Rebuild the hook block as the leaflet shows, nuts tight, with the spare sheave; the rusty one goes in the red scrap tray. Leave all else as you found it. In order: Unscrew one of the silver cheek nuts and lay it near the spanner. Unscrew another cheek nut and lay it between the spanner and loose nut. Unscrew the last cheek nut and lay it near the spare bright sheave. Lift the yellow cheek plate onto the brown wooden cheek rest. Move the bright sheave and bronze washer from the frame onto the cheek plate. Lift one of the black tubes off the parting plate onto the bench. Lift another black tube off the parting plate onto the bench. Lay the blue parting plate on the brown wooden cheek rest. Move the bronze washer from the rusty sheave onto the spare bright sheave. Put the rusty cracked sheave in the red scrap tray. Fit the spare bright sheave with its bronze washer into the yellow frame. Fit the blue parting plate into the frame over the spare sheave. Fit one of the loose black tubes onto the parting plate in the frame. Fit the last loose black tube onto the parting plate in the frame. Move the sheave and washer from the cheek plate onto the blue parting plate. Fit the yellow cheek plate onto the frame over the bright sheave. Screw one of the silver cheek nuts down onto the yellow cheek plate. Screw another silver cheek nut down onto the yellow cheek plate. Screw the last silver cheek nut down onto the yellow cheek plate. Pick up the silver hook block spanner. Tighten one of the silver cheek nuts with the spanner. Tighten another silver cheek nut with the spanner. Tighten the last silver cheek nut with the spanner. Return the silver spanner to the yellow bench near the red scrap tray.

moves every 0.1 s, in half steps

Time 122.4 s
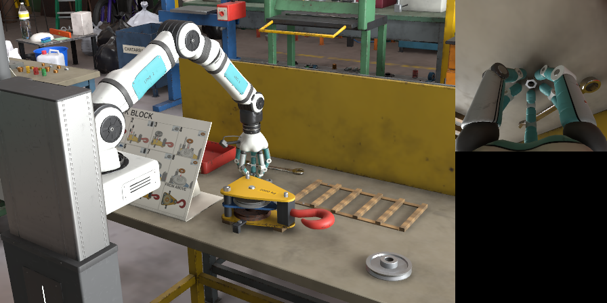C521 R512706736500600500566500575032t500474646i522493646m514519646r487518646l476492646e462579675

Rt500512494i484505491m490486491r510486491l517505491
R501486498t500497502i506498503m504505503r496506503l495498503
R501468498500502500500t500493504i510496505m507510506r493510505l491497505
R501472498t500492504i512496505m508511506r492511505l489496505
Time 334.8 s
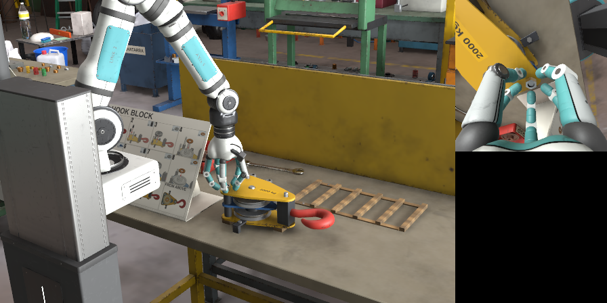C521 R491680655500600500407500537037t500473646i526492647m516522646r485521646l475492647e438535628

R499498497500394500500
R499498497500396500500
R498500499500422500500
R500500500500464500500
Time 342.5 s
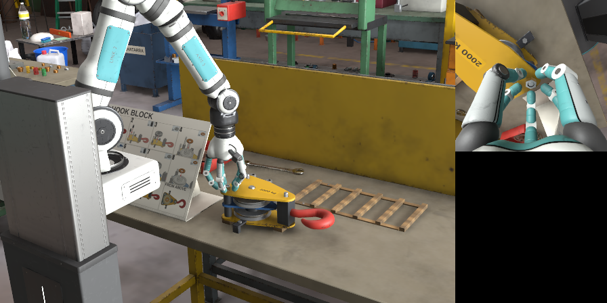C521 R491680655500600500414500551037t500474647i525491646m515522646r485521646l475492647e438535627

R500500500501396498500
R498500499500396500500
R499498497500398500500
R499498497500430500500
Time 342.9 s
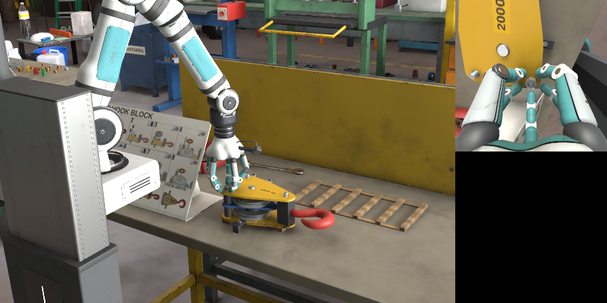C521 R491680655500600500402500479037t500474647i525491646m515522646r485521646l475492647e438535628

R499498497500470500500
hold
hold
R500500500500504500500t500501500l501500500
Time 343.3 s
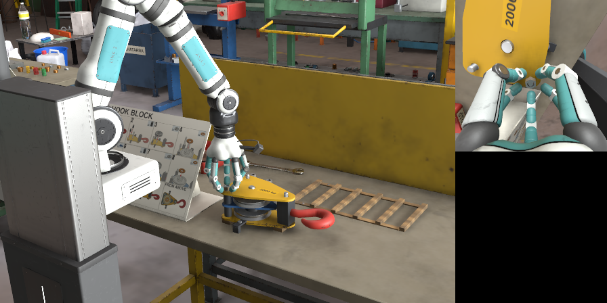C521 R491680655500600500404500473037t500474647i525491646m515522646r485521646l475492647e438535627

R500502500500506500500t500504500i497502500m498497500r502497500l505501500
R500502500500510500500t500508500i494503500m496494500r504494500l505502500
R499502497500522500500t500505500i491504500m494491500r505492500l505502499
R499500497501554498500t500505500i496501500m497496500r503496500l506502500
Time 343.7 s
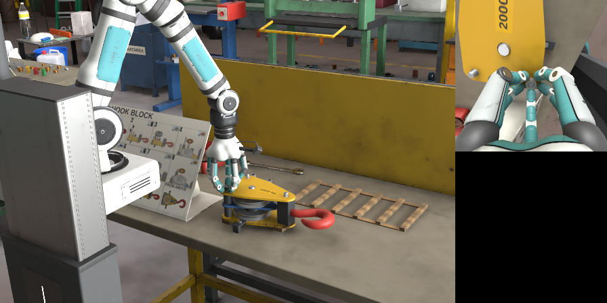C521 R491681655500600500401500487023t500480647i519494646m511516647r489516647l480494647e439535628

R499500497500586500500t500504500i496501500m497496500r503496500
R498500499500602500500t500503499i497500499m498498499r502498499l503501499
R500500500500606500500t500506497i491503496m495492495r506492495l508503495
R498498499500606500500t500510494i486505492m492488491r508488491l514504491
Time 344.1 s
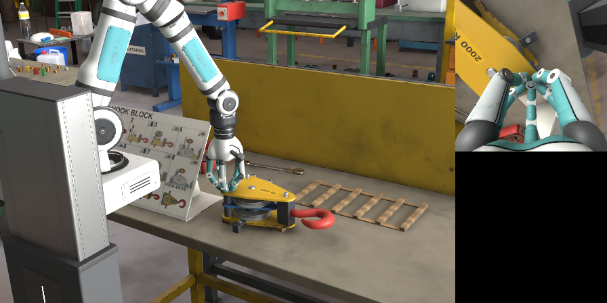C521 R491681655500600500418500558016t500483646i515495645m509512645r492513646l483496646e439535628

R499498497500606500500t500512493i485505490m490487490r509486490l516504490
R499498497500606500500i486505491m491488492r508486491l516503491
R501496498500606500500l516502491
R501496498500606500500m491489492l516501491
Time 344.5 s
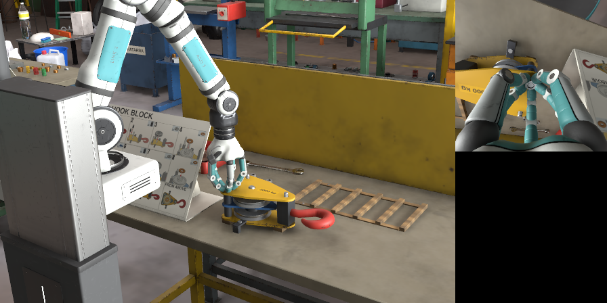C521 R491681655500600500483500599014t500484645i514495645m509512645r492513645l484496645e439535628

R499496497500606500500
R499496497500606500500r507486491
R499496497500604500500
R499496497500604500500
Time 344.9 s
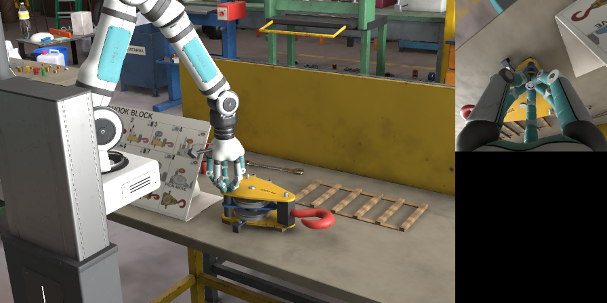C521 R491681655500600500558500582014t500484645i514495645m508512645r492513645l484496645e439535628

R499496497500606500500
R499496497500606500500
R499496497500606500500
R499496497500606500500
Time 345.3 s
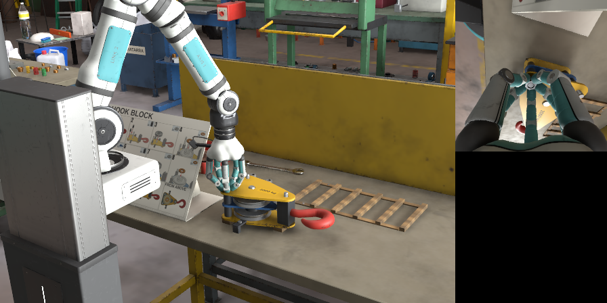C521 R491681655500600500599500517014t500484645i514495645m508512645r492513645l484496645e439535628

R499496497500606500500r507486491l516500491
R499496497500606500500
R499496497501606498500
R498496496501606498500
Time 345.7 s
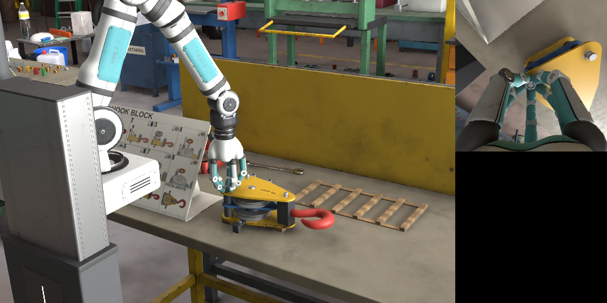C521 R491681655500600500581500442014t500484645i514495645m508512645r491512645l484495645e439535628

R497496498500604500500
R498496499500604500500
R498496499500606500500
R498496499500606500500
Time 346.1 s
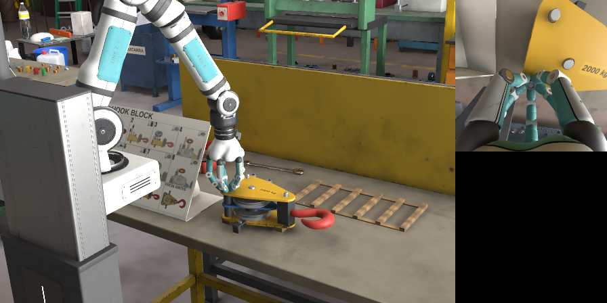C521 R491681655500600500517500401014t500484645i514495645m508512645r491512645l484495645e439535628

R498496499500606500500
R498496499501606498500
R498496499501606498500i486504492m491489492r506485491
R498496499500606500500
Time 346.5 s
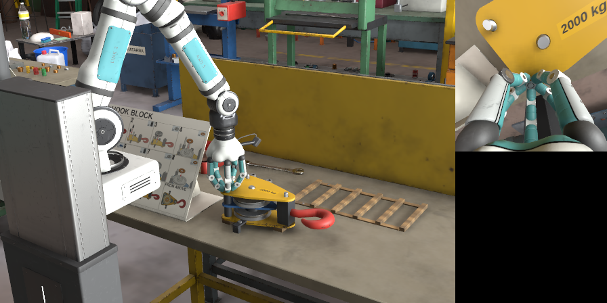C521 R491681655500600500442500419014t500484645i514495645m508512645r491512645l484495645e439535628

R500496500500578500500
R500496500500536500500
hold
hold
R500494500500498500500t500508496i490503494m493492494r505490494l512501494
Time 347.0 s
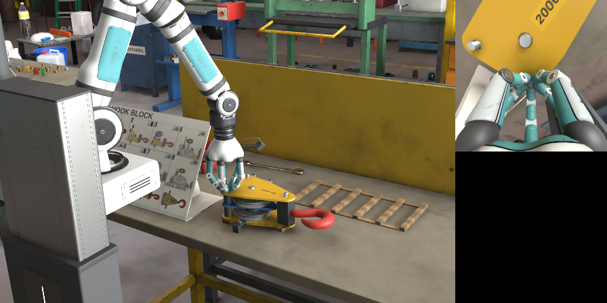C521 R491681655500600500423500436014t500484645i514495645m508512645r491512645l484495645e439535628

R500492500500494500500t500502499i497501499m498498499r501497499l503500499
R500490500500488500500t500499500i501500500m500501500r500501500l499500500
R500488500500478500500m501500500
R498490499500446500500t500500499m501500499r500500499
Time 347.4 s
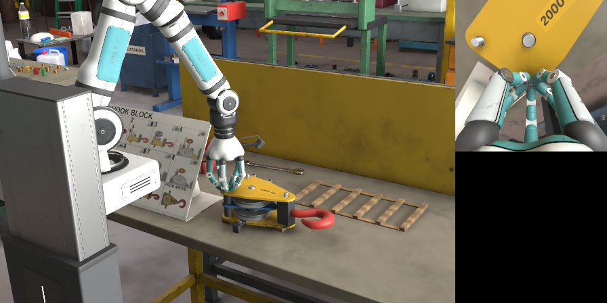C521 R491680655500600500429500430018t500482646i516495646m509514646r490514646l483495646e438535628

R498496499500412500500t500499499i501499499m501500499r499500499l499500499
R498500499500398500500t500496500i503498500m502503500r498502500l497499500
R499500497500396500500t500493501i509497501m505507501r495507501l493497501
R499500497500394500500t500493501i508497501m506508501r495507501
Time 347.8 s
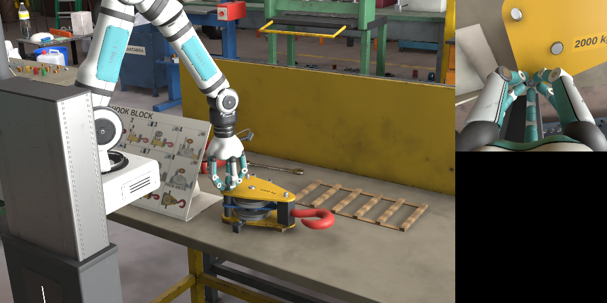C521 R491680655500600500491500400024t500479646i519494645m511516645r489516646l480494646e438535627

R499500497500394500500t500495501i506498501m504506501l495498501
R498500499500394500500i503499501
R498500499500394500500
R501498498500394500500l499500500
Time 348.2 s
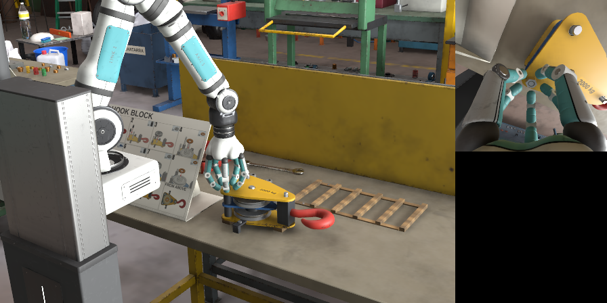C521 R491680655500600500565500424036t500474646i525492646m515521646r485521646l476492647e438535627

R501498498500396500500
R499498497500396500500
R498500499500394500500
R500500500500394500500
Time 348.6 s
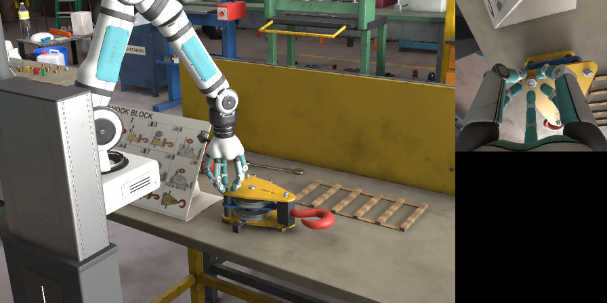C521 R491680655500600500600500492036t500474647i525492647m515521646r485521646l475492647e438535627

R500500500500394500500
R499498497500394500500
R499498497500396500500
R499498497500396500500
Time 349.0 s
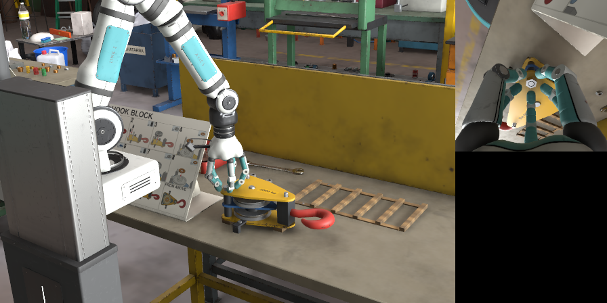C521 R491680655500600500576500564036t500474647i525492647m515521646r485521646l475492647e438535627

R500500500500394500500
R500500500500394500500
R499500497500394500500
R499498497500394500500
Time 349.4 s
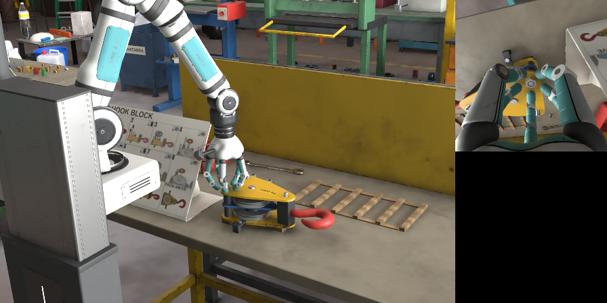C521 R491680655500600500508500600036t500474647i525492647m515521646r485521646l475492647e438535627

R499498497498394499500
R500498500498394499500
R500500500500396500500
R500500500502396501500
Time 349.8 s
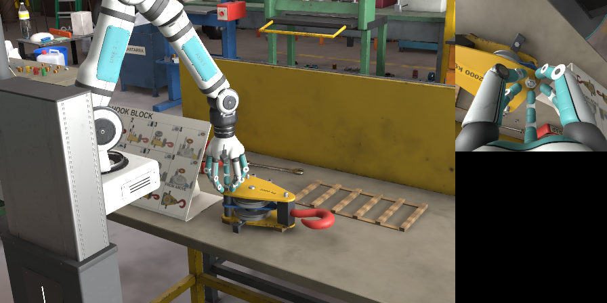C521 R491680655500600500435500576036t500474647i525492647m515521646r485521646l475492647e438535628

R499498497500394500500
R499498497500394500500
R498498499500394500500
R500500500500396500500
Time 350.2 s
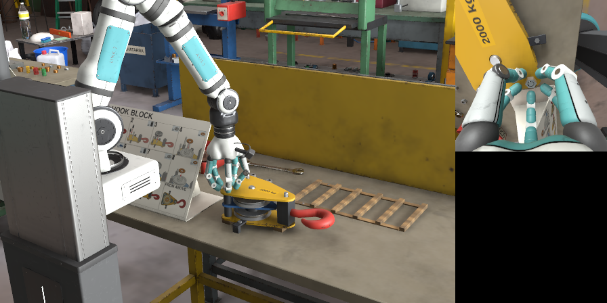C521 R491680655500600500400500508036t500474647i525492647m515521646r485521646l475492647e438535628

R501500498501422498500
R499500497502464501500
hold
R498498499500500500500
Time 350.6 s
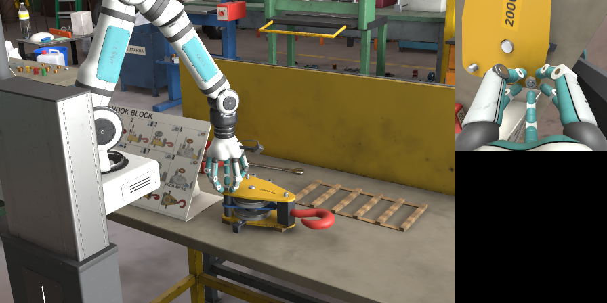C521 R491680655499600500404499473036t500474647i525492647m515521646r485521646l475492647e438535628

hold
Rm501500500
R501500498500502500500t500504500i497501500m499497500r502497500l504501500
R501502498500504500500t500507500i493502500m497495500r504495500l507502500
